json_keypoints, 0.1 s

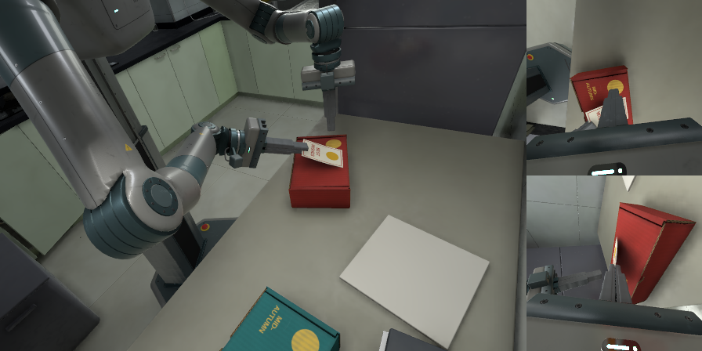R 480 -67 116, 87 28 -40, -42 3 -91, 0. L 561 10 130, 3 -7 -100, 100 -8 3, 0. Base. Camera 524 -706 585, -19 74 -65, 98 10 -18
{"right": {"points": [375.3, -101.0, 163.7, 484.3, -67.5, 125.0, 475.8, -67.0, 106.9]}, "left": {"points": [558.0, 18.2, 249.6, 571.1, 8.8, 130.3, 551.2, 10.5, 129.6]}, "base": [0.0, 0.0, 0.000]}

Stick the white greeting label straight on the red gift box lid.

{"right": {"points": [367.8, -100.7, 143.5, 476.8, -67.2, 104.7, 468.3, -66.7, 86.6]}, "left": {"points": [559.4, -22.7, 242.6, 572.6, -31.9, 123.3, 552.7, -30.4, 122.6]}, "base": [-0.1, 0.0, 0.000]}
